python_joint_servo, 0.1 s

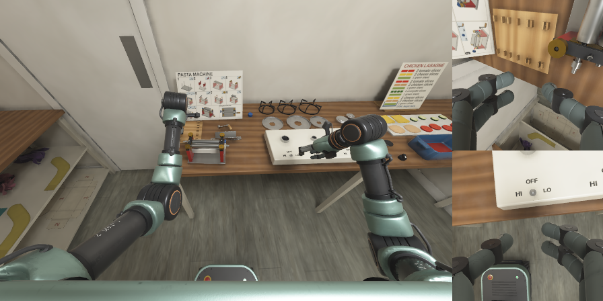R joints 18 34 117 41 -105 110, 528 -329 192, 41 10 -91, 0 -99 -11, 31, tips 0 -25 145, 12 23 146, -12 23 146. L joints 42 -9 78 -21 -88 4, 717 216 189, 53 20 -83, -84 -4 -54, 30, tips 0 24 146, 12 -23 147, -12 -23 147. Torso joints 772. Base. Head 0 49. Camera 132 0 671, 65 0 -76, 0 -100 0
right.servo_j([0.322, 0.597, 2.047, 0.720, -1.837, 1.917])
right.gripper.move(0.031)
right.move_thumb(0.000, -0.025, 0.145)
right.move_index(0.012, 0.023, 0.146)
right.move_middle(-0.012, 0.023, 0.146)
left.servo_j([0.738, -0.165, 1.367, -0.362, -1.544, 0.076])
left.gripper.move(0.030)
left.move_thumb(0.000, 0.024, 0.146)
left.move_index(0.012, -0.023, 0.147)
left.move_middle(-0.012, -0.023, 0.147)
torso.move(0.772)
base.move(0.000, 0.000, 0.000)
head.move(0.001, 0.856)

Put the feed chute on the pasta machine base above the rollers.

base.move(0.016, -0.056, 0.009)
head.move(0.002, 0.855)
